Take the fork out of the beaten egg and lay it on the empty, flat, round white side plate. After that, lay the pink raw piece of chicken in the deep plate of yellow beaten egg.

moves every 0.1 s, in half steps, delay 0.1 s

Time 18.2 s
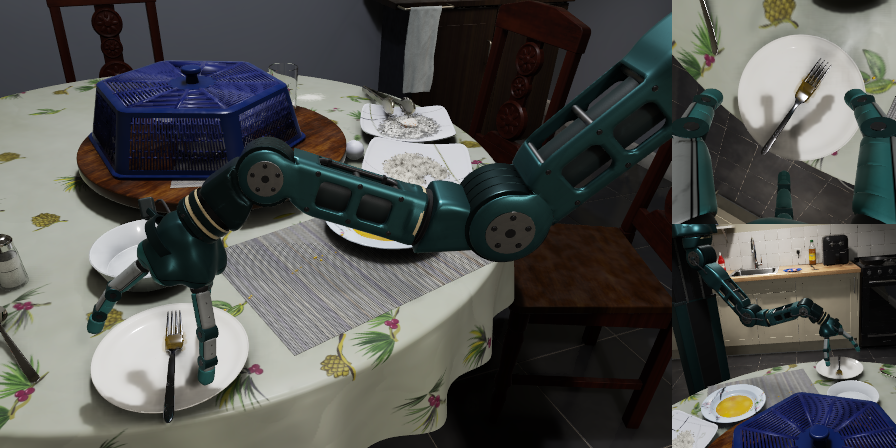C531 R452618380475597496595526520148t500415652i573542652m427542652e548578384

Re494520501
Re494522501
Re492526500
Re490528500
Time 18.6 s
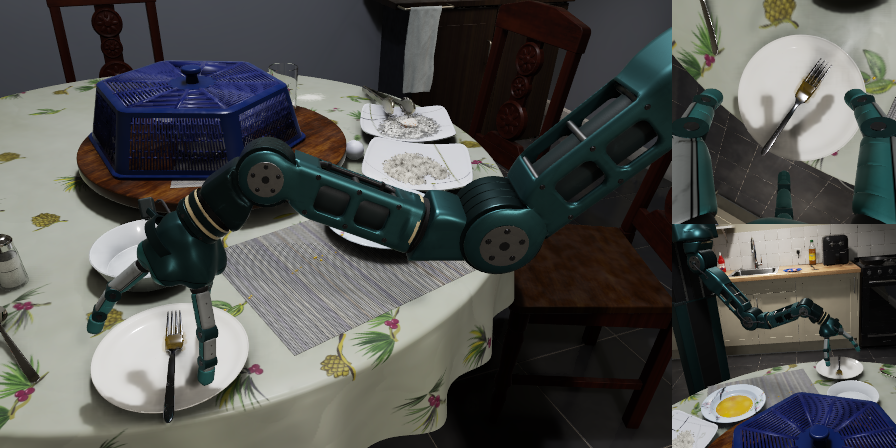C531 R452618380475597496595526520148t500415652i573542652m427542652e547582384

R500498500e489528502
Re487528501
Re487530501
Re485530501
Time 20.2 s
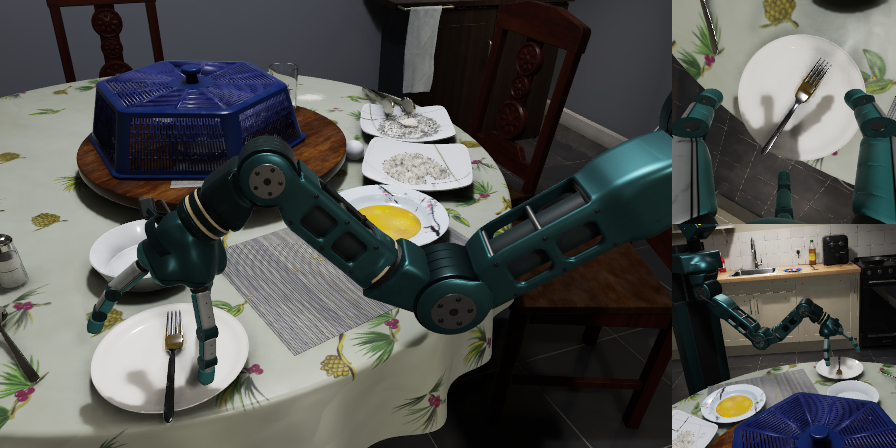C531 R452618380475597496595526520148t500415652i573542652m427542652e537605384

Re484520500
Re484518500
R500500500e484516500
Re484516500
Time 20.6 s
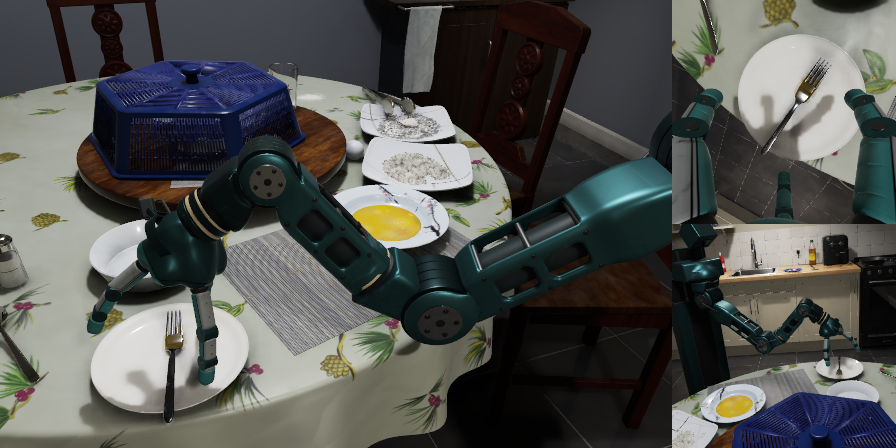C531 R452618380475597496595526520148t500415652i573542652m427542652e533609385

Re485514501
Re487510501
R500500500e492508500
R500502500e494506501
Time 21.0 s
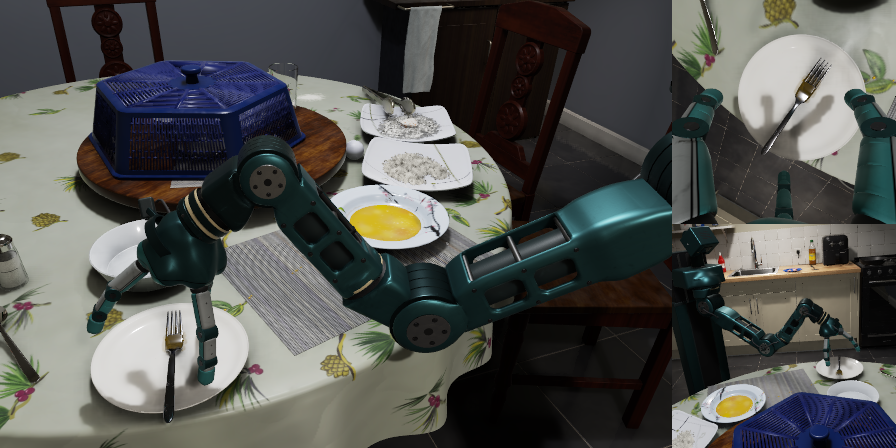C531 R452618380475597496595526520148t500415652i573542652m427542652e530613385

Re496506501
hold
hold
hold
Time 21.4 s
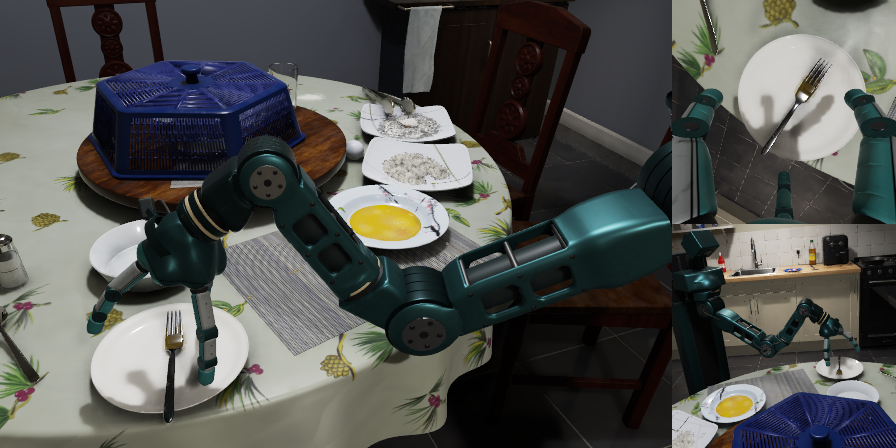C531 R452618380475597496595526520148t500415652i573542652m427542652e529614385

hold
R497500514501502506500t500504500i497498500m503498500
R493498531502504511500t500509500i492495500m508495500
R483492564501510513500t500512500i489494500m511494500
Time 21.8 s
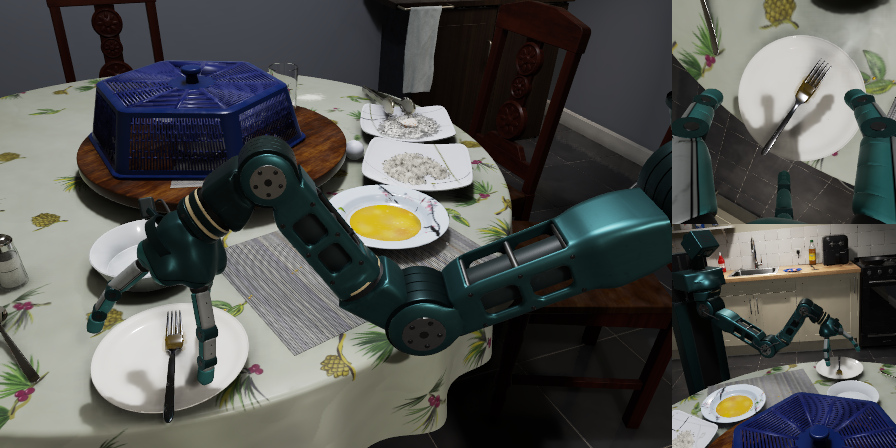C531 R452618381473596497594527520148t500416653i572542652m428542652e530614385

R474488593502516509500t500510500i490494500m510494500
R468484608501518502500t500507500i490494500m510494500
R468484610501518496500t500505500i490494500m510494500
R468484610500518490500t500505500i490494500m510494500
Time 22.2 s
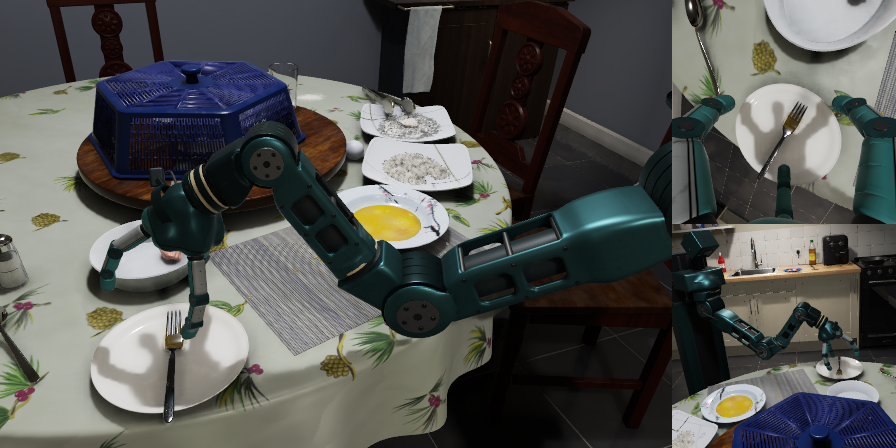C531 R446615398468595501594532511121t500430653i559534653m441534653e529612393

R468482608501518486500t500507500i490494500m510494500
R466482607500518490500t500508500i490494500m510494500
R468482608501518496500t500509500i490494500m510494500
R471484598502516500500t500509500i490494500m510494500
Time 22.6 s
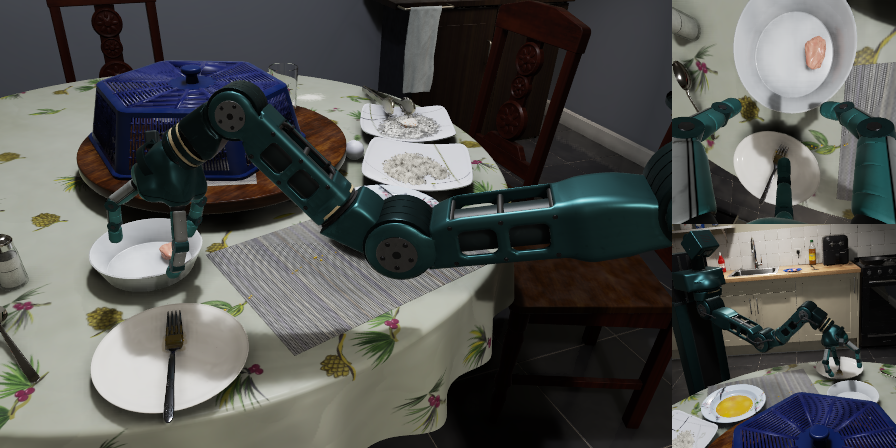C531 R439612421476597504597524498097t500438653i547527653m453527653e524596404

R476486585502514500500t500509500i490494500m510494500
R481490561502510500500t500508500i490494500m510494500
R488494540502506500500t500510500i489494500m511494500
R493498519t500512500i495497500m505497500
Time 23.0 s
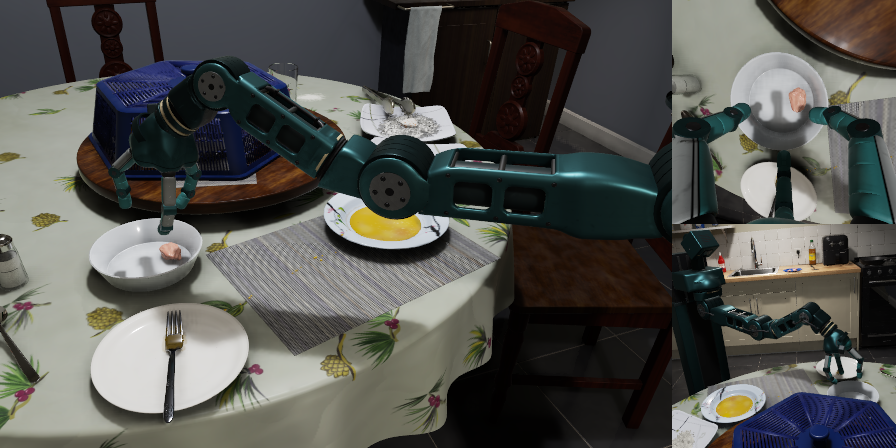C531 R435609440478597507597523489071t500449653i535520653m465520653e523579412

R497498505501502502500t500512500i495497500m505497500
Rt500513500i498499500m502499500
Rt500505498i491495497m509495497
Rt500502500i499500500m501500500
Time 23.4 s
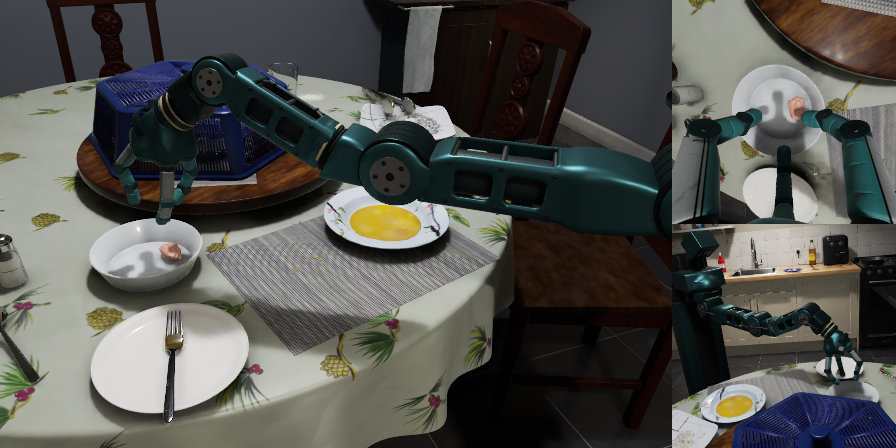C531 R434609442478597508596523487052t500462653i528516653m472516653e523576413

Rt500502500
R500506500e498504500
R500518500e498518500
R500532500e498532500
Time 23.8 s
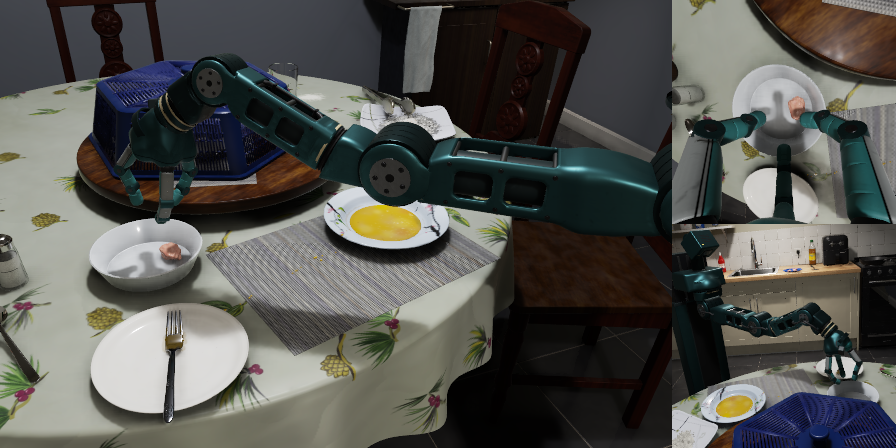C531 R434609442477597508596524487046t500468652i526515652m474515652e523577413

R500538500e498538500
R500532500e498532500
R500520500e500520500
hold
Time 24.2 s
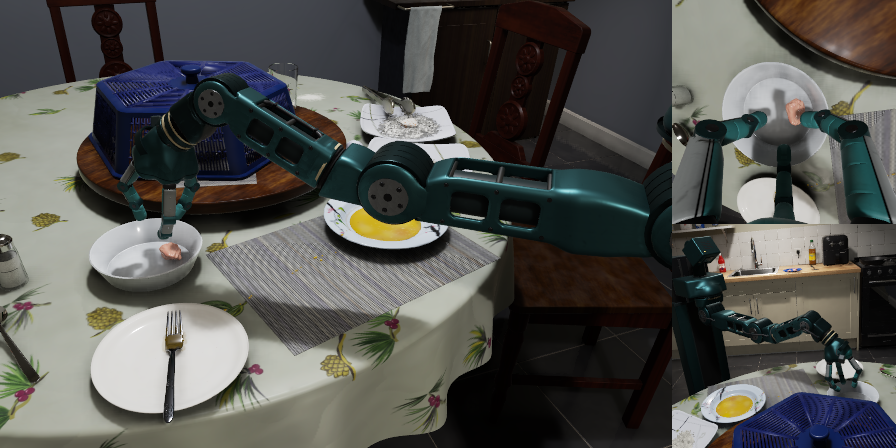C531 R434616442478597508596523487046t500468652i527515653m473515653e523584413

hold
R500502498502494499500t500499500i501501500m499501500
R499506498504486499500t500494500i506503500m494504500
R499510498506478499500t500492500i507504500m493504500
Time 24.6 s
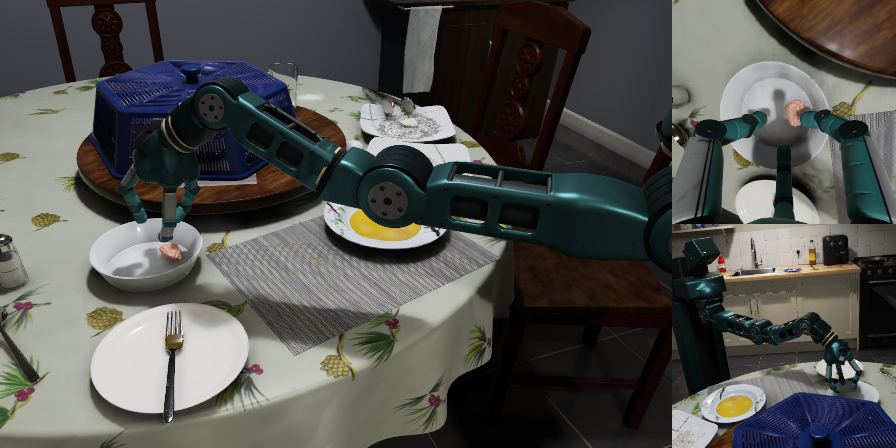C531 R434617442478597508597523489046t500468652i527516653m473516653e523584413

R500516500506474499500t500494500
R500526500506476499500
R500534500504482501500
R500540498502490500500
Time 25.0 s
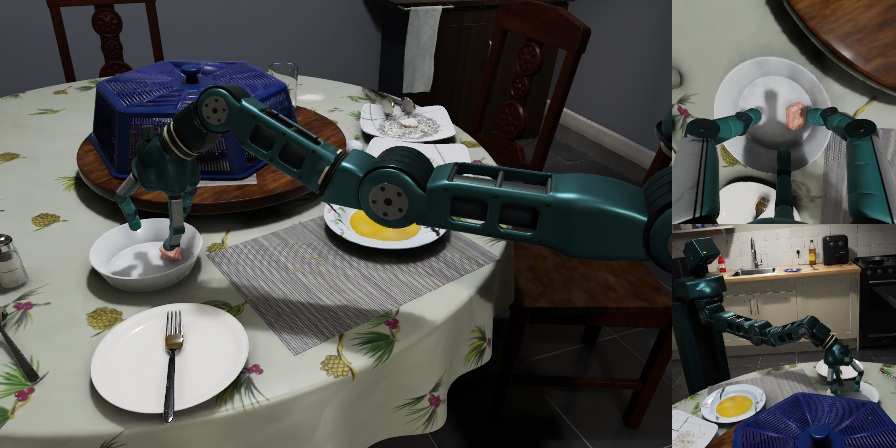C531 R433621442477597509597523506061t500461653i534519653m467519653e523586414

R500540500
R500534500499498498500
R500524500
R501516502499500498500
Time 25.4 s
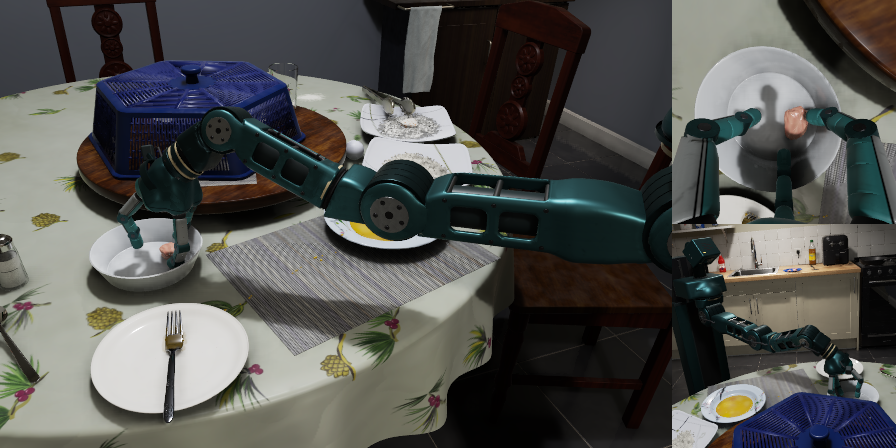C531 R433628441476597509597523512061t500461653i533519652m466520653e524590414

R501508502i502501500
Ri503502500
hold
Rt500503500i499500501m503498500
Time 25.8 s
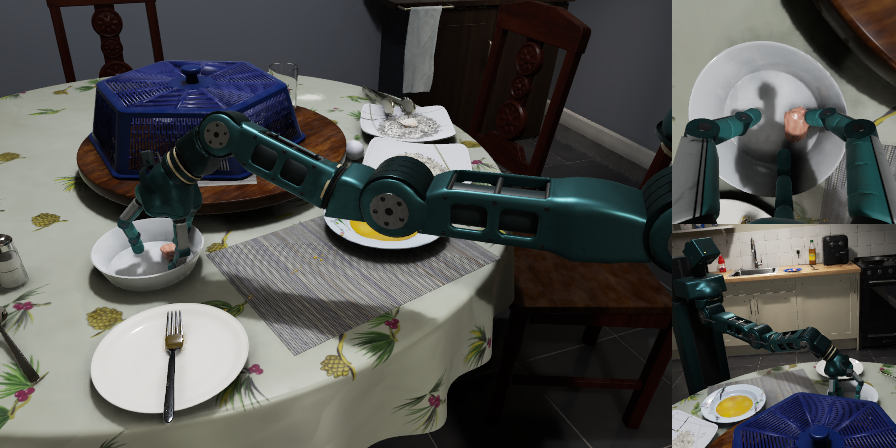C531 R433630441477597508597522512060t500461653i532518652m466520653e524589414

Rt500509500i494496501m508496500
R500504502t500512500i491495501m511494500
Rt500512500i490494500m511494500
Rt500512500i489494500m511494500
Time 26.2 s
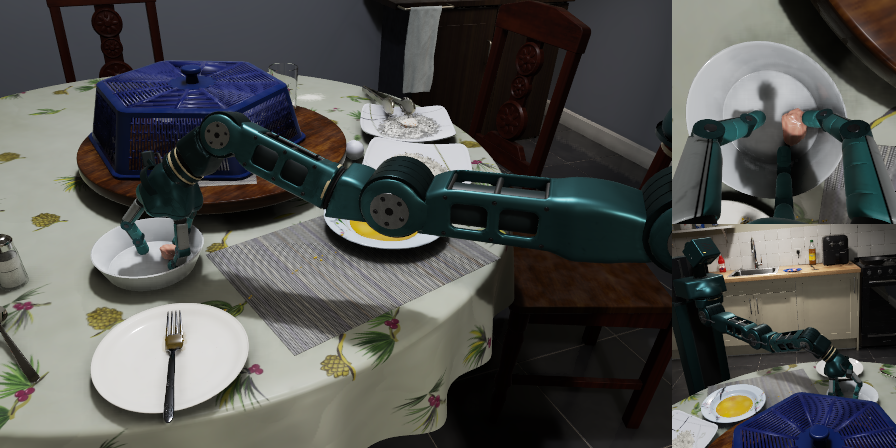C531 R433630442478597508597521511046t500469653i527516653m473516653e524589415

Rt500503499i495497498m504498498
R500502500t500506497i491495496m509495496
R500502500t500503500i496498500m504498500
Rt500503500i496497499m504498499
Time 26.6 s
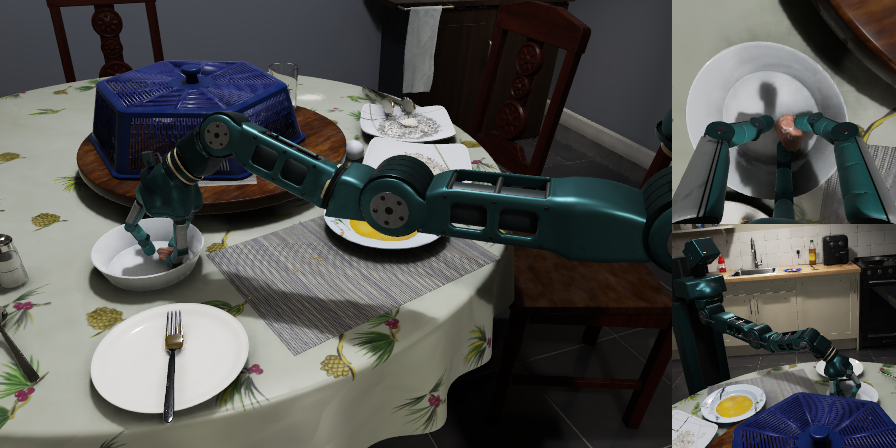C531 R433631442477597508597522511028t500478651i519511652m480511651e524589415

Rt500504499i492496497m507496497
Rt500508497i487493494m512493495
R500502500
Rm509495496
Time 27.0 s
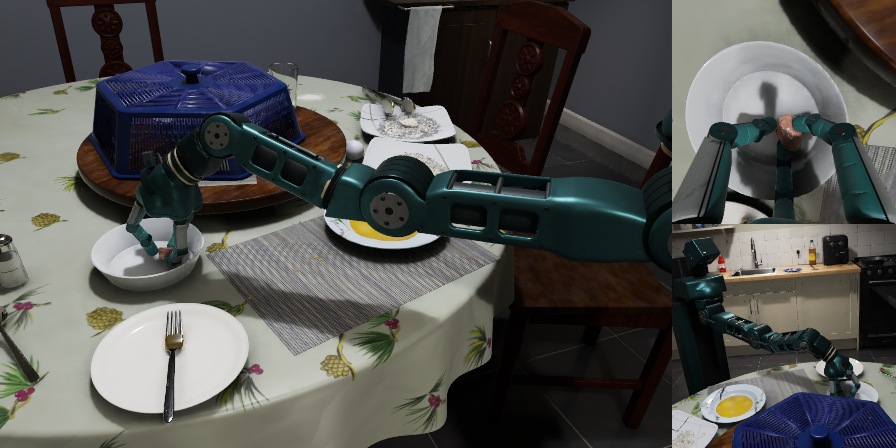C531 R433631442477597508597522511020t500482651i517510652m484509651e524589415

Rt500505498m508495496
hold
R500502500
R500500500
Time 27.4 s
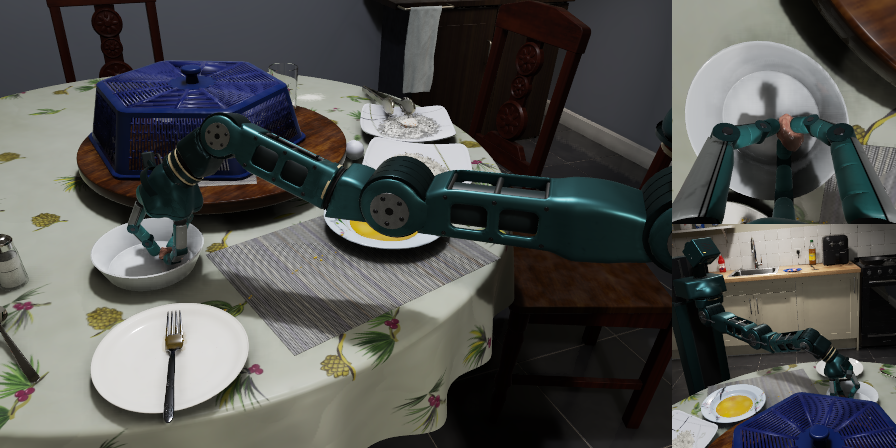C531 R433631442477597508597522511016t500485650i515509651m485508651e524589415

R500488500501500502500t500503499
R500474500i491495496
R500470500m507496497
R500470500i492495496
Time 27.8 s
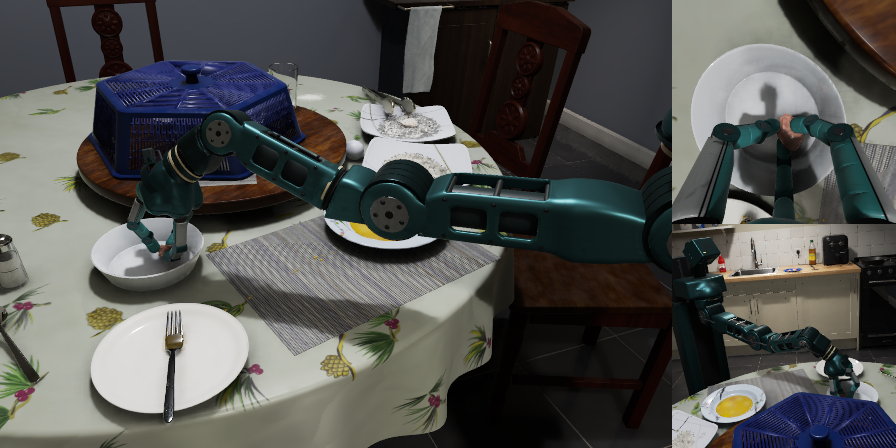C531 R433628442476597509597523512016t500485650i515509651m485508651e524590415

R500482500t500502499
R500494500i493496497m506497498
Ri494497497m505497498
Rt500501500
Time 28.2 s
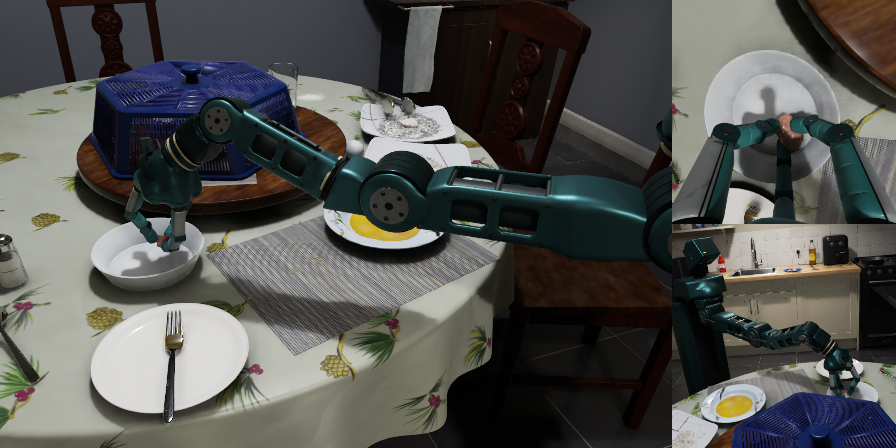C531 R433624442476597509597523512016t500485650i515509652m485509651e524587415

Ri495497498m505497498
R500494500m504497498
R500484500t500501500i495497498
R500472500i496498498m503498499
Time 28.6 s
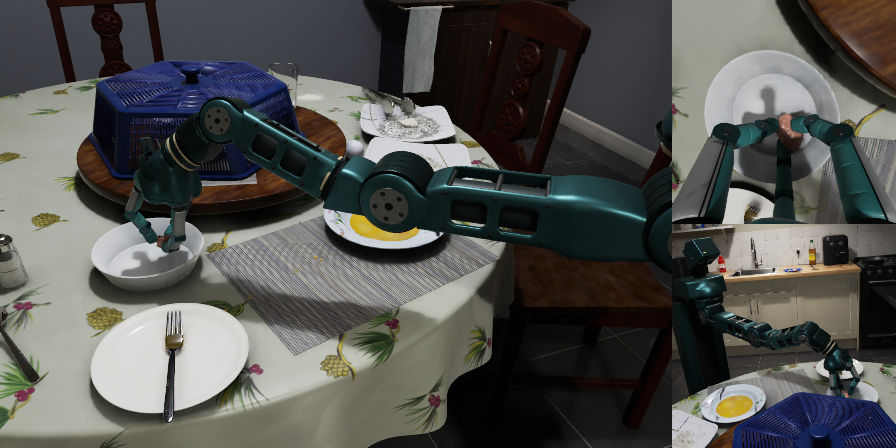C531 R433624442476597509597523512018t500484651i516509652m485509652e524587415

R500476500t500501500e502486499
R502486500e502492499
R500486500t500501500m503498499e502486499
R500486500i496498499e502486499
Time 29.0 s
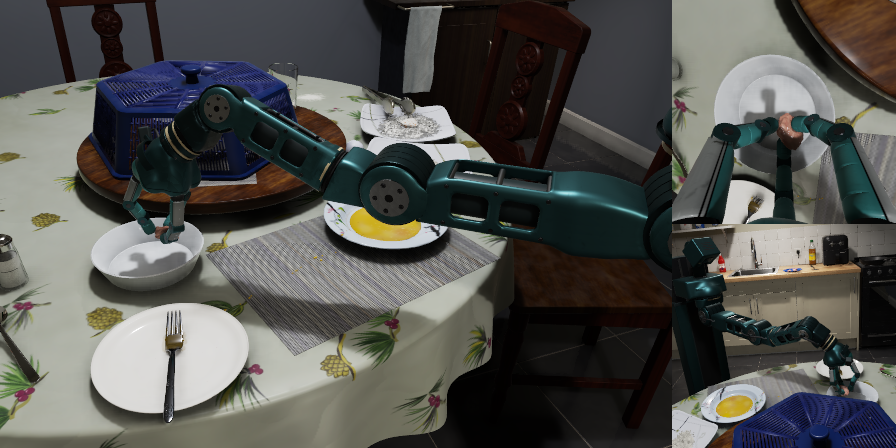C531 R433620442476597509597523512019t500483652i516509652m484509652e524584415

R500484498e502486499
R500482500m503498499e502482499
R500480500e502482499
R500484500e502486499
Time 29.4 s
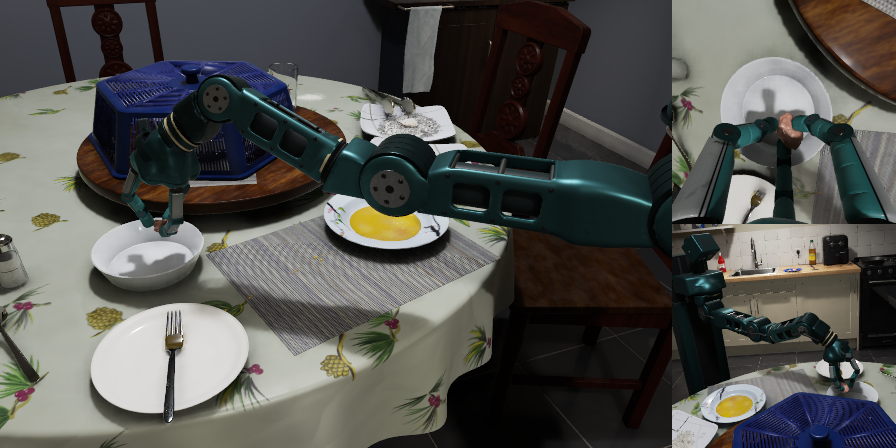C531 R433617442476597509597523512020t500483652i517510653m484509652e524581415

R500486500t500501500e502488499
R500488500e502488499
R500484500m503498499e502484499
R500478500e502480499
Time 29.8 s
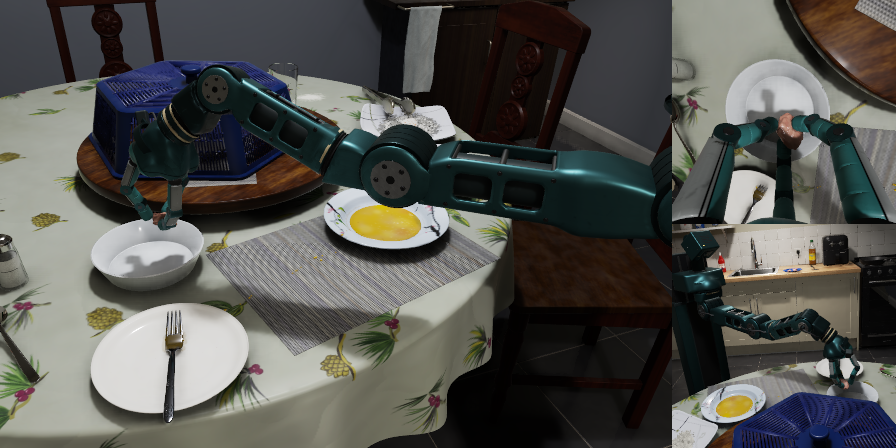C531 R433613442476597509597523512020t500483653i517510653m483510653e524578415

R500482500e502484499
R500484500e502486499
R500492500e502492499
R500488500i496498499e502488499
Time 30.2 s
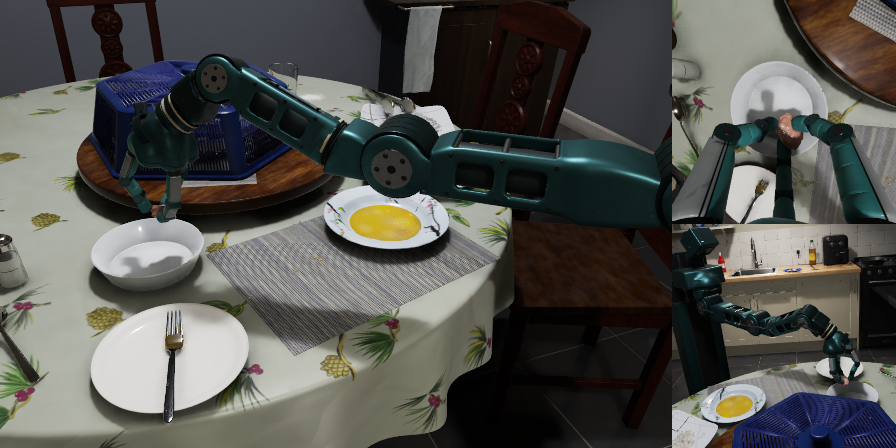C531 R433609442476597509597523512021t500483653i517510653m483510653e524574415

R500482500e502482499
R500478500e502478499
R500474500e502476499
R500482500e502482499
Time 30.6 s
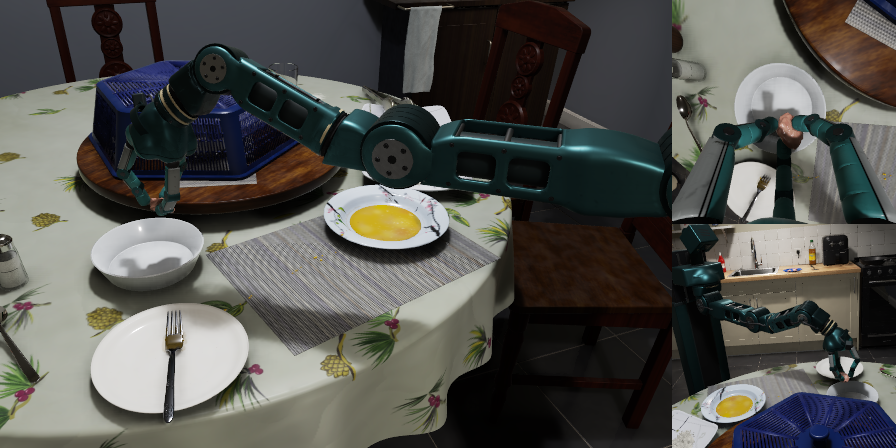C531 R433606441476597509597523512021t500483653i517510654m483510653e524570415

R500478500e502478499
R500474500e502474499
R500466500m503498499e502470499
R500474500e502476499
